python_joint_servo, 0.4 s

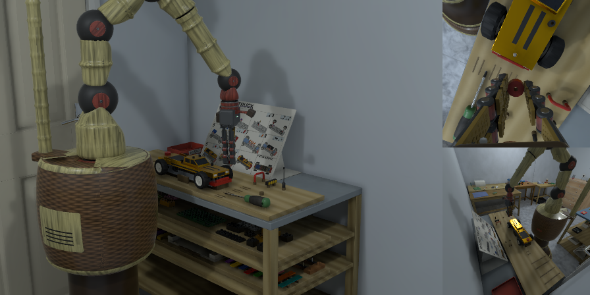R joints 42 1 43 102 -1 33 -141, 368 -309 137, -1 -1 -100, 99 17 -1, 23. Torso joints 251. Camera -1469 -1260 697, 85 46 -25, 47 -88 -1
arm.servo_j([0.735, 0.018, 0.754, 1.782, -0.020, 0.581, -2.461])
arm.gripper.move(0.023)
torso.move(0.251)

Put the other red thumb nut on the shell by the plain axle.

arm.servo_j([0.680, -0.065, 0.755, 1.869, -0.006, 0.584, -2.750])
arm.gripper.move(0.000)
